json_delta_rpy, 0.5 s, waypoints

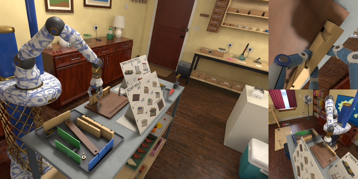R 395 281 907, 2 0 -100, -100 -6 -2, 32, tips 0 -11 147, 25 17 147, -25 17 148. Base. Camera 1097 -512 1549, -40 79 -47, 85 51 13

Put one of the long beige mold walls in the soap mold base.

{"arm": {"position": {"x": 0.0, "y": 0.2, "z": -0.2}, "rotation": {"roll": -0.5, "pitch": -0.1, "yaw": 0.0}, "grip": 0.44, "thumb": {"thumb_x": 0.0, "thumb_y": -10.4, "thumb_z": -1.9}, "index": {"index_x": 15.6, "index_y": 7.8, "index_z": -0.7}, "middle": {"middle_x": -16.0, "middle_y": 7.8, "middle_z": -0.8}}, "base": {"forward": 0.1, "left": 0.0, "turn_left": 0.0}}
